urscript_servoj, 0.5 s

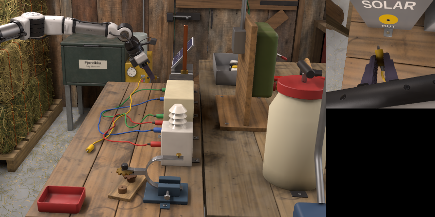R joints -73 94 98 68 -90 -54 -13, 842 429 64, 48 14 -87, 27 -96 0, 14. Torso joints 675. Camera 917 -1412 605, -1 94 -35, 100 2 1
servoj([-1.2697, 1.6322, 1.7127, 1.1934, -1.5653, -0.9479, -0.2276])
rq_move(221)
set_torso([0.675])

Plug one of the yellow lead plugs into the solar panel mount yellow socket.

servoj([-1.1469, 1.5481, 1.6115, 0.9036, -1.7449, -1.0191, 0.3393])
rq_move(255)
